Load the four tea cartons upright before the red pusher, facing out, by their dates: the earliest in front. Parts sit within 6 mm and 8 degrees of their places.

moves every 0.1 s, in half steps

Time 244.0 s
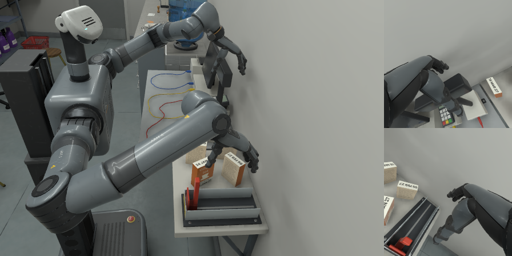C536 R535630386500600501599500516096t517487622i529606624m506607625r482607621e444611332 L542603487500600500401500484096t517513622i529394623m506393625r482393621e468594551

hold
R500494500 L500496500
R500482500e500482500 L500482500e500482500
R500468500e500466500 L498466500e500464502
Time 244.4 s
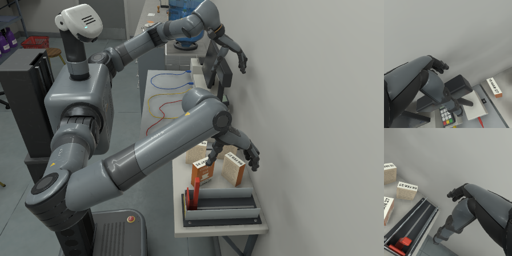C536 R535627386500600501599500516096t517487622i529606624m506607625r482607621e444609332 L542601487500600500401500484096t517513622i529394623m506393625r482393621e468592551

R498454500e500454500 L498452500e500454500
R498446502e500450502 L498446502e500454496
R500450502e502454502 L500450500e500456496
R500460500e500462500 L500460500e500460498
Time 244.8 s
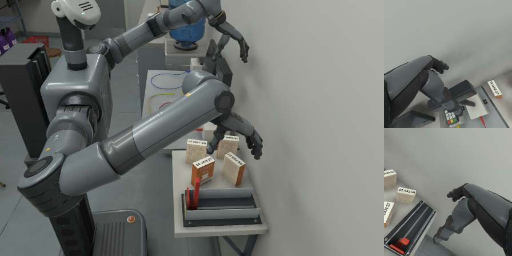C536 R535618387500600501599500516096t517487622i529606623m506607625r482607621e444599332 L542591487500600500401500484096t517513622i529394623m506393625r482393621e468583550

R500464498e500464500 L502464500e500464502
R500462500e500462500 L500464500e500462502
R500462500e500462500 L498462500e500462502
R500470500e500466498 L498470500e500464504
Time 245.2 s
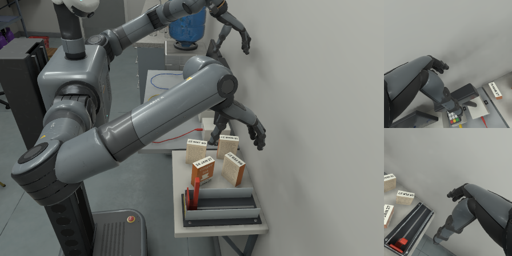C536 R535609386500600501599500516096t517487622i529606623m506607625r482607621e444591332 L542583487500600500401500484096t517513622i529394623m506393625r482393621e468574550

R500484500e498480498 L500484500e500478504
hold
hold
hold
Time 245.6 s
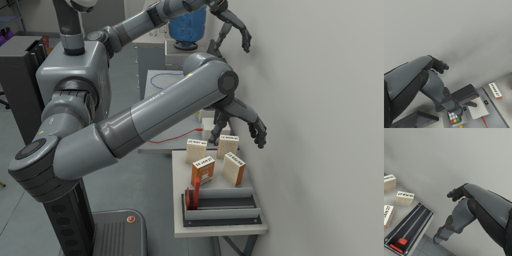C536 R535608386500600501599500516096t517487622i529606623m506607625r482607621e444589332 L542581487500600500401500484096t517513622i529394623m506393625r482393621e468572551

hold
hold
hold
Lr501516502
Lr504543493
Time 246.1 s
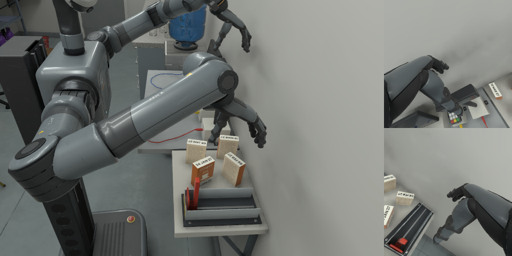C536 R535607386500600501599500516096t517487622i529606623m506607625r482607621e444588332 L542581487500600500401500484096t517513622i529394623m506393625r482397622e468571551

Lr505561466
Lr503546449
Lr501521460
hold
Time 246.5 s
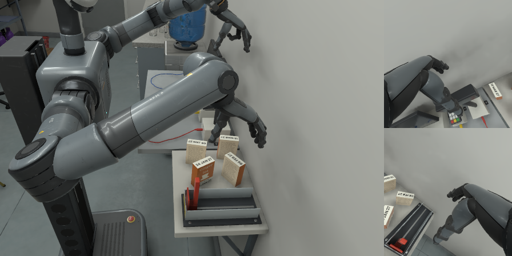C536 R535608386500600501599500516096t517487622i529606623m506607625r482607621e444588332 L542581487500600500401500484096t517513622i529394623m506393625r487459580e468571551

Lr500501493
Lr500499495
Rt511507502i501505498m500502500
Rt543532500i501512494m500510498r499506498
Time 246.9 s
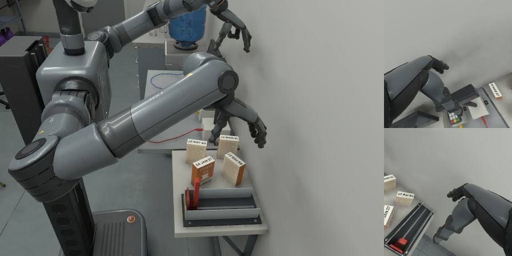C536 R535608386500600501599500516096t517488622i529606623m506607625r482607621e444588332 L542581487500600500401500484096t517513622i529394623m506393625r487460568e468571551

Rt559562484i503526484m500522494r499514495
Rt544584463i504532475m500533486r497527485
Rt500585454i503523481m500529484r497528481
Rt479556467i501510490m500518487r498519485
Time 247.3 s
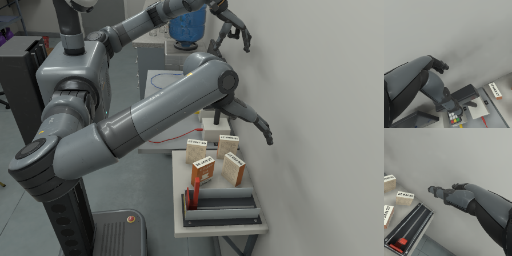C536 R535607386500600501599500516047t581576589i533637603m506642612r479634607e444588332 L542581487500600500401500484096t517513622i529394623m506393625r487460567e468571551

Rt484522488i500504495m500508493r499507494
Rt492504500i500502498m500498501r500500499
Rt495494509i499494505m500466518r502480514
Rt489488514i498481514m500412508r506434518
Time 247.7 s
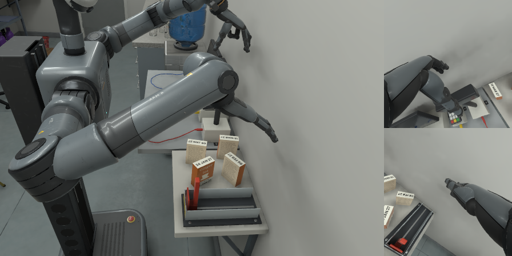C536 R535607386500600501599500516027t563599577i533639601m506645609r479639602e444588332 L542581487500600500401500484096t517513622i529394623m506393625r487460567e468571551

Rt481483515i497474517m500401464r508404484
Rt479485510m500434443r506424444
Rt485491504i499489505m500480458r502466444
Rt493495502i500496502
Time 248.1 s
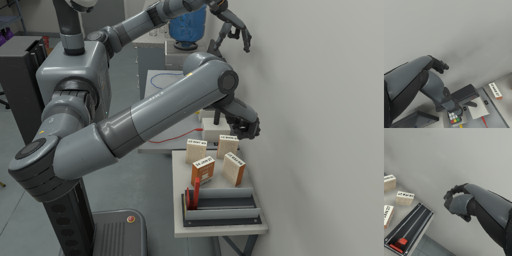C536 R535608386500600501599500516000t541582594i530613619m506540576r487537576e444588332 L542581487500600500401500484096t517513622i529394623m506393625r487460567e468571551

Rt497496502i500498501m500500493r500501492
Rt498498501m500501495
R498502504506506502500t498499501m500501496 L494500494
R498506506516516505500t499500499 L487500483
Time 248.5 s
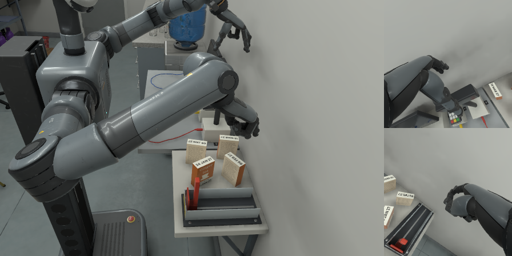C536 R535608387499600503599501515000t536577595i530610620m506540565r487538560e444589332 L542581487500600500401500484096t517513622i529394623m506393625r487460567e468571551

R495510510529530510500 L474500466500502500500
R495514514543542515500 L464498449500504500500
R495516514551552520500 L457498437500516500500
R495516514554558522500 L457498435500530502500
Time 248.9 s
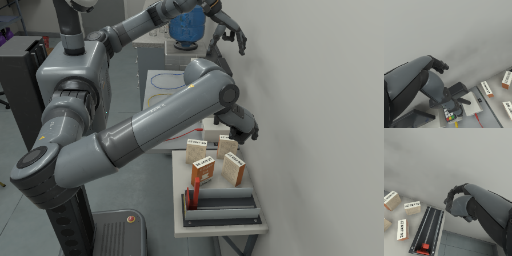C536 R534610390493594532598512487000t535578594i530610620m506540565r487538560e444593331 L535581477501600500401501489096t517513622i529394623m506393625r487460567e470570548

R497514512554560524500 L455500434500546502500
R499514510552558526500 L455500436500556502500
R500512506550558528500 L455504436500558502500e506508494
R500512504550560530500 L455510436500558504500
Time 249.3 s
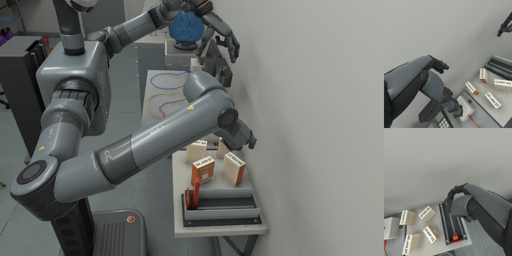C536 R534612393497576564583537459000t535578594i530610620m506540565r487538560e442600330 L526581464500600501402499522096t517513622i529394623m506393625r487460567e471572546

R500512500548560532500 L455522434500558504500
R500514494548560534500e484514497 L457534435500558502500
R501514492547560536500e482514497 L460540443500560502500
R501516490545560536500e486520499 L465542453500560502500
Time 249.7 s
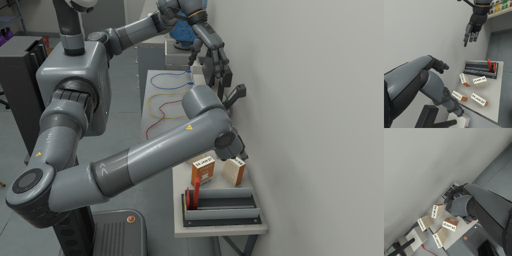C536 R534614393519547586543575449000t535578594i530610620m506540565r487538560e439604330 L516588449498600503425497566096t517513622i529394623m506393625r487460567e475578543

R499516488543560537500 L478542470500558502500
R497520488543558539500 L491542485500556502500
R493522485543558541500 L496546496502558502500
R493522483541558543500 L500544500502560500500
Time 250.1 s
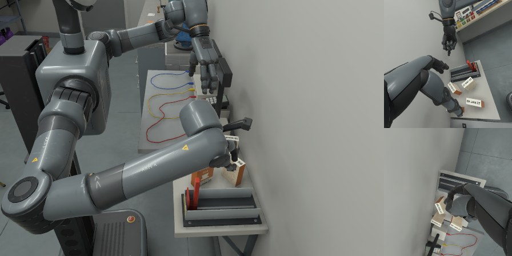C536 R535618390547529584497595469000t535578594i530610620m506540565r487538560e435609329 L513597444498600504461495592096t517513622i529394623m506393625r487460567e478586542

R491524481541558545500 L500542500502558500500
R489524481541558545500 L500542500502558500500
R485526481539556547500 L498542500502558500500
R481526481538556549500 L498544500502560500500
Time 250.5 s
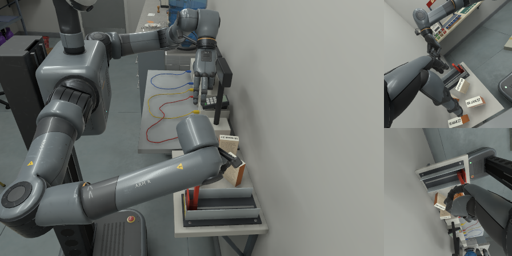C536 R533623385570527566459591507000t535578594i530610620m506540565r487538560e431612329 L513606444500600506503494600096t517513622i529394623m506393625r487460567e480594538

R479528482538556549500 L500544500502560500500
R477528482536556551500 L500542500502558500500
R475528484536554553500e474498498 L498542500502558498500
R471528486536552553500 L498544502502560498500
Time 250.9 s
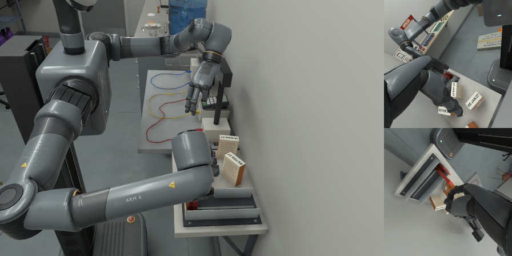C536 R529630381580541543441563551000t535578594i530610620m506540565r487538560e425613329 L513616444503600507546493588096t517513622i529394623m506393625r487460567e483600531

R469526488536552555500 L500544502502560498500
R467522489536552555500 L500544500502558498500
R467522491536550555500 L498544500502558498500e506494468
R464522493536548557500 L498546500502558498500e506478472
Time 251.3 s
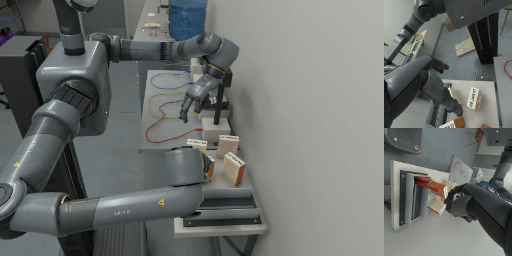C536 R523635378574561529447526581000t535578594i530610620m506540565r487538560e420614329 L513625444507600506576491564096t517513622i529394623m506393625r487460567e485602523

R462522495536548559500 L500544502500558498500e506470476
R460526497536546561500e484500503 L502544506500558498500e504466478
R462536499536546561500e472492502 L503544510500560496500e503458480
R462544499536544561500 L505544514500558496500e499458482
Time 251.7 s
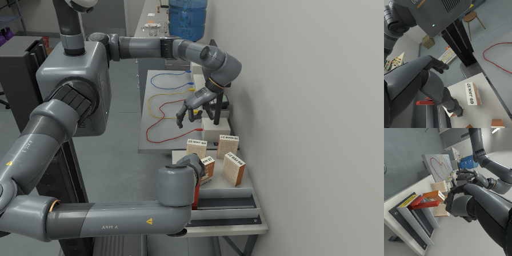C536 R514641377550583526477484596000t535578594i530610620m506540565r487538560e414613330 L513634445510599503596490525096t517513622i529394623m506393625r487460567e486594518

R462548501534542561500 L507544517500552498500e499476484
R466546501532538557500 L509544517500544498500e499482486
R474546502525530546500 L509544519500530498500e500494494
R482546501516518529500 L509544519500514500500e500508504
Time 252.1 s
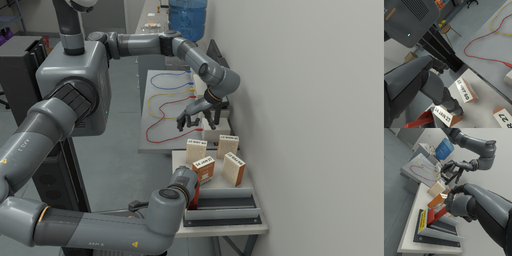C536 R505651377520591536519460590000t535578594i530610620m506540565r487538560e409612330 L515644449512599499599488489096t517513622i529394623m506393625r487460567e486590516

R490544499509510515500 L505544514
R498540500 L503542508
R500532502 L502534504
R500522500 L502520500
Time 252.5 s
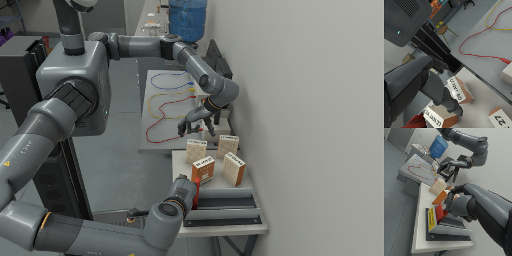C536 R503661377513591540529457586000t535578594i530610620m506540565r487538560e409614331 L516654451512599499598488486096t517513622i529394623m506393625r487460567e486594516

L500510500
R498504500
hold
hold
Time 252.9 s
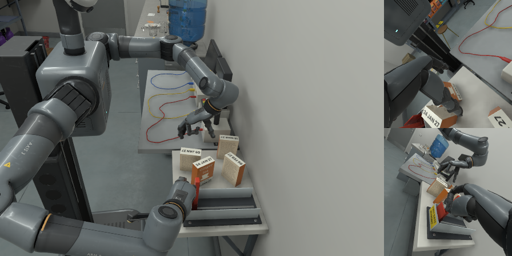C536 R503663377514591540529458586000t535578594i530610620m506540565r487538560e409615331 L516655451512599499598488486096t517513622i529394623m506393625r487460567e486595516

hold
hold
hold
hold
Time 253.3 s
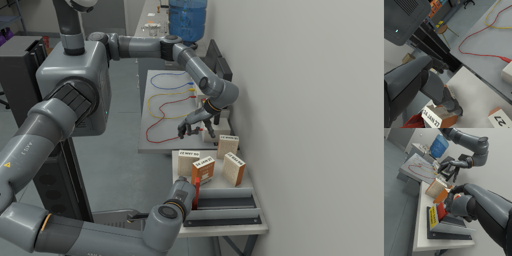C536 R503663377514591540529458586000t535578594i530610620m506540565r487538560e409615331 L516655451512599499598488486096t517513622i529394623m506393625r487460567e486595516

hold
L498496498498500500500
L496494494496500502500
L490496479489500507500
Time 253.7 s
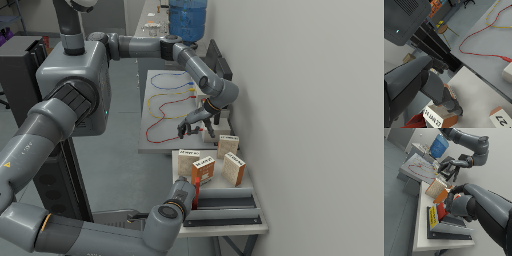C536 R503663377514591540529458586000t535578594i530610620m506540565r487538560e409615331 L516655450511599497598488486096t517513622i529394623m506393625r487460567e486595517

L483498463481498513500
L478500448475498516500
L474502442473498516500e501520486
L479502454479498512500
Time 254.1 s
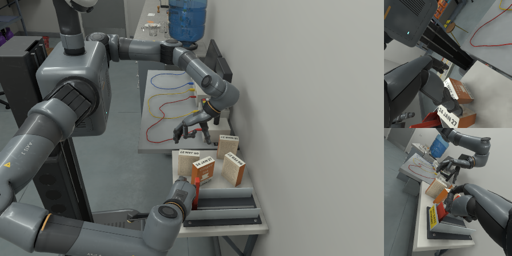C536 R503663377514591540529458586000t535578594i530610620m506540565r487538560e409615331 L512655441502599483599496488096t517513622i529394623m506393625r487460567e486599514

R500498500 L488502473485498509500
L495500488
hold
hold
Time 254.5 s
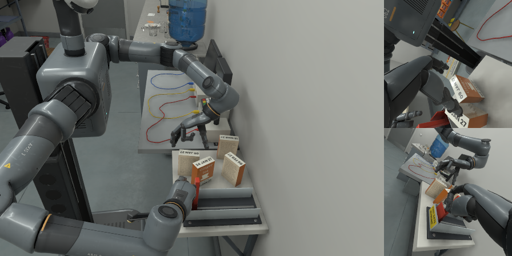C536 R503663377514591540529458586000t535578594i530610620m506540565r487538560e409615331 L509655436497597474599500490096t517513622i529394623m506393625r487460567e486601513

hold
R502502500 L498508498500498500500t500497501i500502501m500503500
R506502502 L498516498498496500500t500496501m500502500
R512502503 L498528498498494500500t500485504i500507502m500508501r500500498
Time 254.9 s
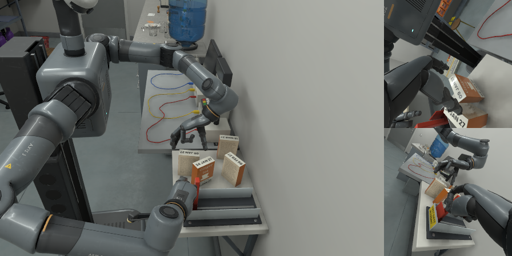C536 R504663377514591540529458586000t535578594i530610620m506540565r487538560e409615331 L509657435498596473600500492096t517509623i529396624m506395625r487460567e486602514

R518504503500500502500 L500538500t500501500i500502501m500501500r500500499
R520504503 L500544498500498500500t500502499m500501500r500500501
R518504501502500502500 L500542498m500498500r500500501
R514504501 L500532500
